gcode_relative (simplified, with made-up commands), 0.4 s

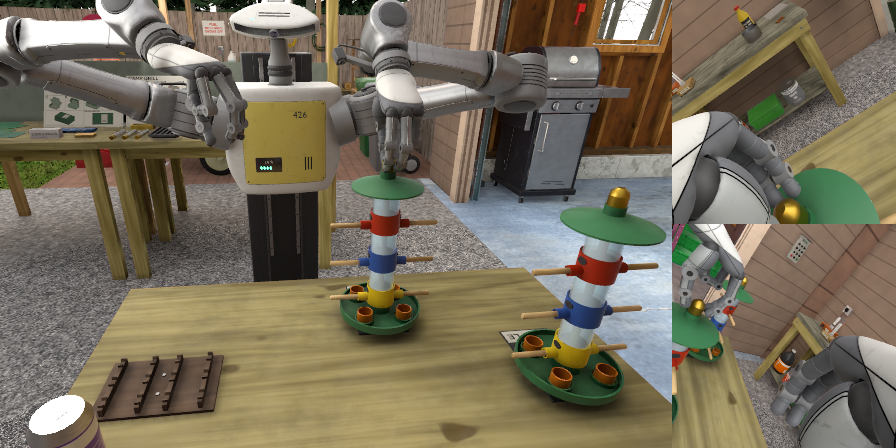R 526 -129 382, 18 19 -96, 67 69 26, 38, tips 14 24 134, 26 78 135, 7 78 136, -11 43 71. L 536 143 331, 0 -1 -100, -100 -1 0, 24, tips 15 -30 134, 26 -71 136, 7 -71 135, -11 -43 71. Base. Camera 1180 -81 513, -89 19 -41, 20 98 1

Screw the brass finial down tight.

T1 G91 G1 X-0.2 Y0.0 Z0.1 A0.0 B0.0 C0.0 S38.0
T2 G91 G1 X-0.8 Y-0.2 Z0.5 A0.0 B0.4 C-10.5 S3.2
T2 M100 (thumb) 0.3 -11.2 -2.6
T2 M100 (index) -1.2 4.9 -0.6
T2 M100 (middle) -0.1 3.7 -1.5
T2 M100 (ring) 0.0 0.0 -3.1
